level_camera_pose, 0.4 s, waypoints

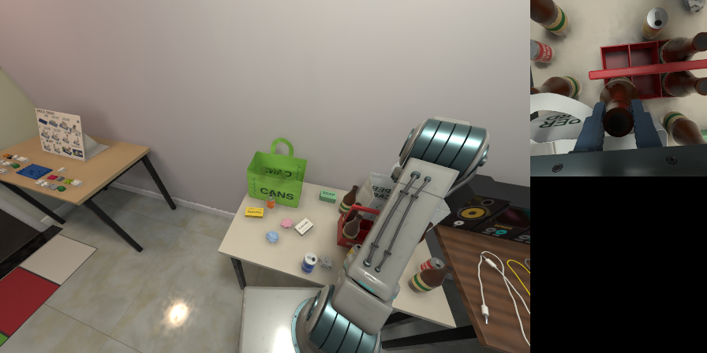R 519 544 438, -8 96 -25, -95 0 32, 27. Base. Head 1 44. Camera 1528, 0 69 72, 100 0 0
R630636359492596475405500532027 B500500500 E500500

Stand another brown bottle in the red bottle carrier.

R630645358493597476405500530014
